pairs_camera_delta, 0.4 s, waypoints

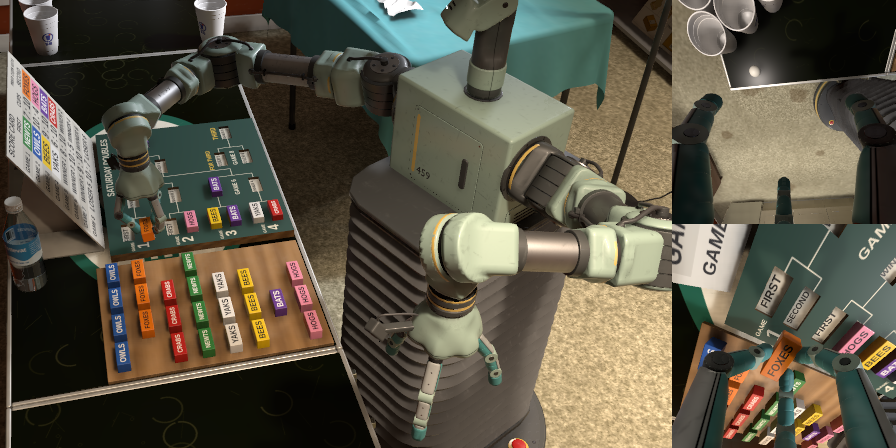R -387 2 1805, 4 79 61, 96 -20 19, 26, tips 0 -23 147, 16 12 144, -16 12 144. L 131 211 1156, -5 78 63, -65 -50 57, 142, tips 0 82 147, 71 -41 147, -71 -41 147. Base. Camera 1928, 5 -78 -63

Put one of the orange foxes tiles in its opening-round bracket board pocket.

R: position x=-11 y=-16 z=+54 rotation rx=-0.1 ry=+0.9 rz=-1.1 grip=-15 thumb thumb_x=+0 thumb_y=+7 thumb_z=-3 index index_x=-2 index_y=-4 index_z=-1 middle middle_x=+2 middle_y=-4 middle_z=-1 | L: position x=+0 y=+0 z=+0 | base forward=+0 left=+0 turn_left=+0.0
